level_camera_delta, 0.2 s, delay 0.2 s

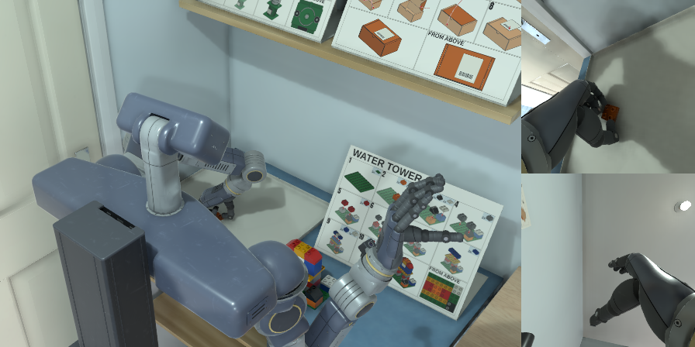R 317 699 883, 91 -42 -8, -40 -90 16, 96, tips 15 -12 123, 21 106 124, 4 106 125, -13 107 122, -28 104 102. L -122 1222 1501, 0 100 0, 98 0 -20, 18, tips 16 -23 106, 17 -70 108, 6 -44 74, -10 -40 66, -22 -39 60. Base. Camera 1229, 0 58 82, 100 -1 0

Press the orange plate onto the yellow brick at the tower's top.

R500500500500500500500t500500500i500500500r500500500 L500500500500500500482t501495499i501506499m500500497r500500497l501500497 B500500500
